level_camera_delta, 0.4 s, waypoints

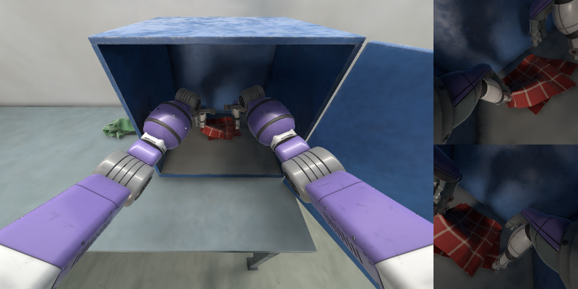R 93 408 579, -1 99 15, -7 -15 99, 88, tips 15 -5 125, 21 98 126, 4 98 125, -13 99 122. L -66 421 554, 1 100 8, -10 8 -99, 0, tips 16 -44 125, 22 -54 127, 4 -46 123, -13 -47 122. Base. Head 0 45. Camera 1306, 0 71 71, 100 0 0

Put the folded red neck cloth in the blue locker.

R500500500500500500499t500500500i500500500m500500500r500500500 L507476505505494500500t505456472i496531484m501508496r500500500 B500500500
